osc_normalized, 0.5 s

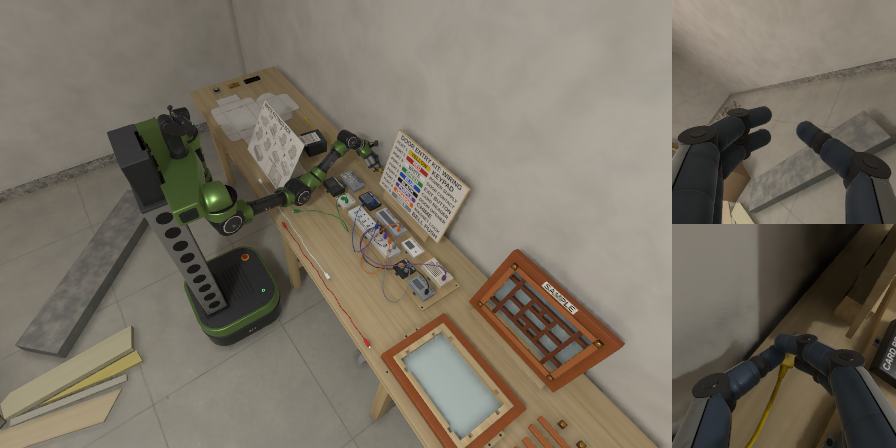R 879 -171 82, 36 -61 -70, -75 -64 16, 0, tips 0 -8 144, 12 1 144, -12 15 147. L 14 767 88, -77 59 -25, 55 42 -72, 22, tips 0 20 145, 12 -20 147, -12 -19 147. Base. Camera -28 -1220 1360, 33 52 -79, 85 -53 0

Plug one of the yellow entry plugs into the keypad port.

[-0.010, -0.001, 0.105, 0.000, 0.000, 0.000, 1.00, 0.000, 0.000, 0.000, 0.000, 0.000, 0.000, 0.000, 0.000, 0.000, 0.000, 0.000, 0.000, 0.000, 0.000, 0.000, 0.65, 0.000, 0.000, 0.000, 0.000, 0.000, 0.000, 0.000, 0.000, 0.000, 0.000, 0.000, 0.000]
